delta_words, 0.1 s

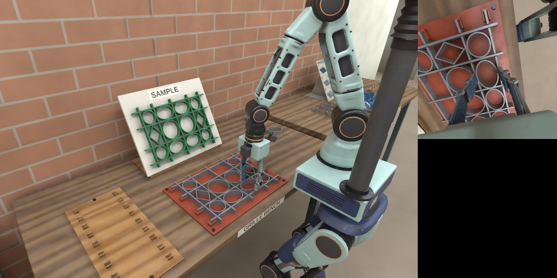R 156 600 778, 0 100 0, 66 0 -75, 57. Base. Camera 650, 0 48 88, 100 0 0

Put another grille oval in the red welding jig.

R right 0 open 16 B500500500
